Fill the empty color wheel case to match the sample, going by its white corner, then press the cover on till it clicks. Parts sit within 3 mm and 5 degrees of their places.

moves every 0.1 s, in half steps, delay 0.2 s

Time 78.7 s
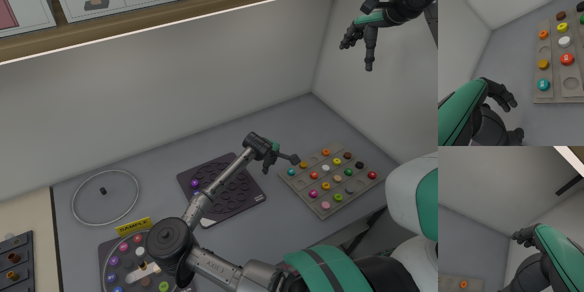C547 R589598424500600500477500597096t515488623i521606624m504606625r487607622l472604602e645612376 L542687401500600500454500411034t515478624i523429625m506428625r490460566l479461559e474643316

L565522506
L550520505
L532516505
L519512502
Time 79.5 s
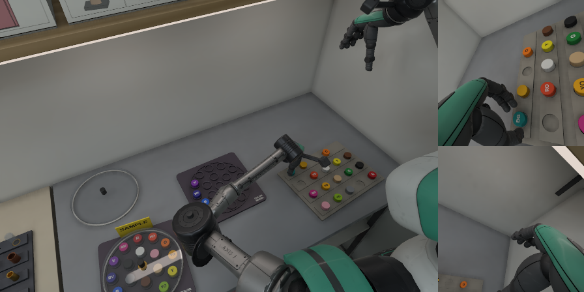C547 R589598424500600500477500597096t515488623i521606624m504606625r487607622l472604602e646612375 L558692403500600500455500411034t515478624i523429625m506428625r490460566l479461559e483648325

L502512500
L502524500
L502526500
L500518500t500497500i500502500m500503500
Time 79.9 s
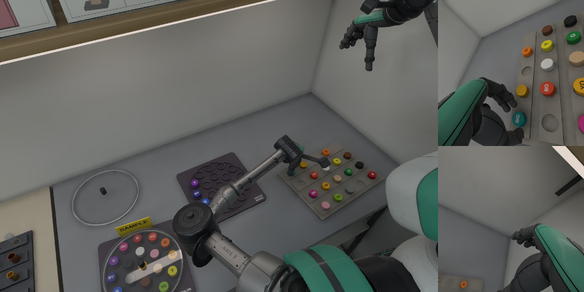C547 R589598424500600500477500597096t515488623i521606624m504606625r487607622l472604602e646612375 L559695403500600500455500411034t515478624i523429625m506428625r490460566l479461559e483649325

L500510500t500495500i500507500m500505500
Li500509500m500505500
L500500500t500496500i500504500m500505500
Lt500496500i500504500m500505500
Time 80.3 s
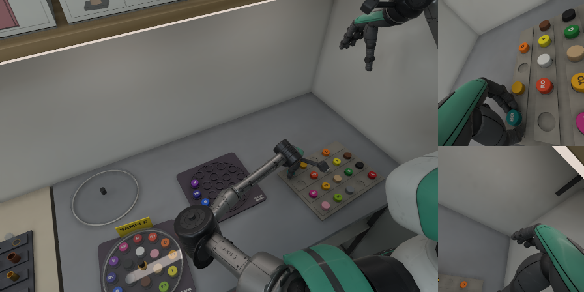C547 R589598424500600500477500597096t515488623i521606624m504606625r487607622l472604602e646612375 L559697403500600500455500411025t515474624i524434625m506433625r490460566l479461559e483650324

Lt500496500i500499500
Lt500498499i500501499m500502499
Lt501492498i499504499m500504498r500499498l500500499
L500496498t501486496i499508498m500507497r500500497l500500497
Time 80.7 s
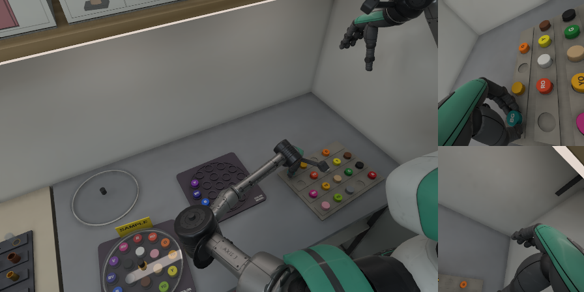C547 R589598424500600500477500597096t515488623i521606624m504606625r487607622l472604602e646612375 L559697403500600500455500411021t515471625i524435625m506435626r490460566l479461559e483650324

L500482498t501490497i499506499m500506498
L498466498t501489497r500500497l501500497
L481454490i499506498m499507497r500500497l501499498
L461450480l501499498
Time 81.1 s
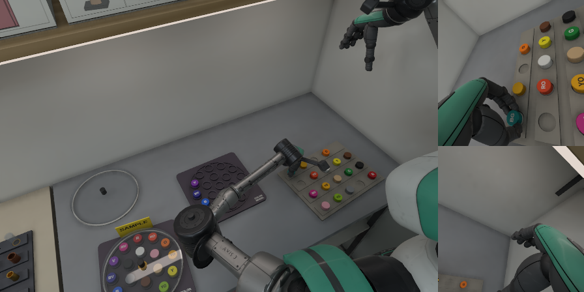C547 R589598424500600500477500597096t515488623i521606624m504606625r487607622l472604602e646612375 L559694403500600500455500411019t515470624i524437625m507436625r490460562l479461556e483649324

L435456467r500500497l500500498
L419466458t501487497i499506499l500500498e443470437
L407478451500502500500t501485496i499507499m500507498r500499497l500500498e440470423
L405484451t501484495i499508498m500508497l500499498e445472416
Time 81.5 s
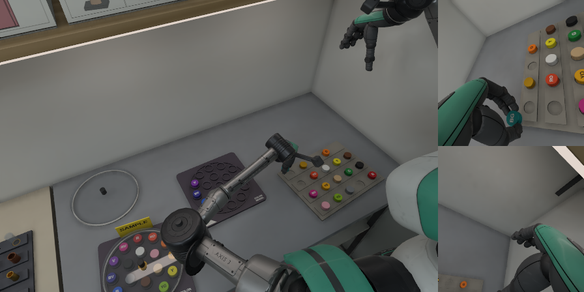C547 R589598424500600500477500597096t515488623i521606624m504606625r487607622l472604602e646612375 L547686397500600500455500411019t515470624i523437625m506436625r490460559l479460554e474644316

L405492449e454476410
L405496451498502500500r499499499l500499499e459470409
L405500449l500499499
L405506449
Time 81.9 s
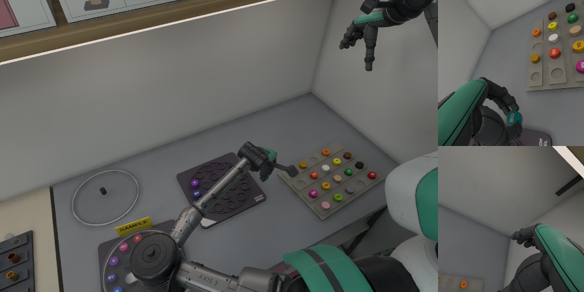C547 R589598424500600500477500597096t515488623i521606624m504606625r487607622l472604602e646612375 L528684387500600501454501411018t515470624i524437625m506436625r490459557l479459552e464638298

L405510451500502500500t500485495r500499499
L408514455
L419516458
L429518464498502500500
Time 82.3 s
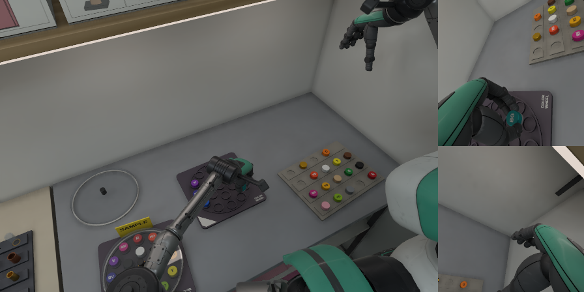C547 R589598424500600500477500597096t515488623i521606624m504606625r487607622l472604602e646612376 L509686377500600501453501412018t515470624i524437625m506436625r490458556l478458551e460632280

L444520469
L456522477
L472518486
L484512491
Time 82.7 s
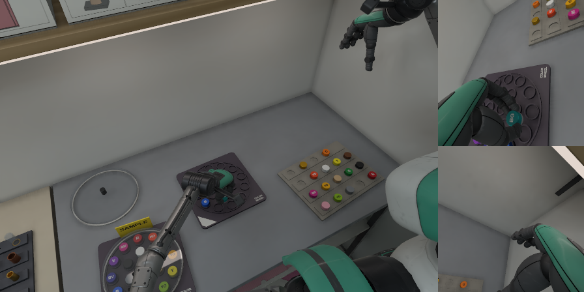C547 R589598424500600500477500597096t515488623i521606624m504606625r487607622l472604602e646612376 L497690371500600500452500412018t515470624i524437625m506436625r490458556l478458551e460628271

L493506495
hold
hold
hold
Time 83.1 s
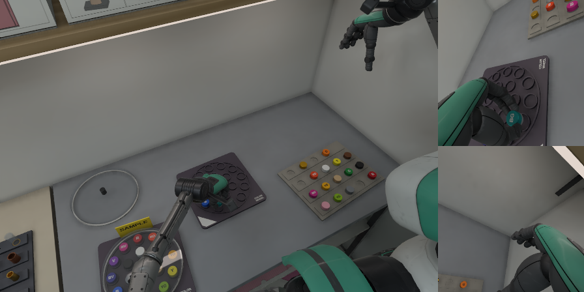C547 R589598424500600500477500597096t515488623i521606624m504606625r487607622l472604602e646612375 L494692370500600500453500412018t515470624i524437625m506436625r490458556l478458551e460628270

L502514502
L502526502
L500528502
L500520502
